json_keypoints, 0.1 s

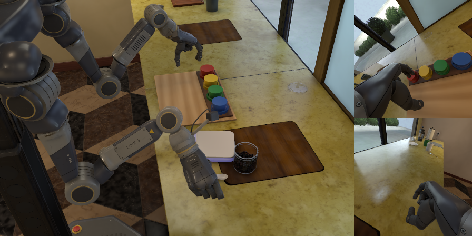R 501 -298 99, 41 5 -91, 9 -100 -1, 12, tips 17 28 106, 18 66 108, 6 43 75, -10 40 66, -21 39 59. L 522 308 151, 0 1 -100, -95 -31 -1, 72, tips 15 -3 124, 24 -91 125, 6 -90 125, -10 -40 66, -22 -39 60. Base. Camera 332 -929 887, 8 77 -63, 99 -14 -5
{"right": {"points": [451.3, -303.3, 207.9, 499.3, -281.7, 98.9, 502.3, -313.4, 98.6], "thumb": [17.0, 27.9, 106.1], "index": [17.9, 66.0, 108.3], "middle": [6.3, 43.5, 74.6], "ring": [-9.5, 40.3, 65.9], "little": [-21.3, 39.0, 59.4]}, "left": {"points": [521.5, 306.0, 270.8, 478.1, 293.6, 150.4, 566.0, 321.9, 151.2], "thumb": [15.0, -3.1, 124.2], "index": [23.5, -90.6, 125.2], "middle": [6.4, -90.3, 125.2], "ring": [-9.8, -40.4, 66.0], "little": [-21.5, -39.3, 59.6]}, "base": [0.0, 0.0, 0.000]}

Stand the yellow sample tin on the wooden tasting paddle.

{"done": true}
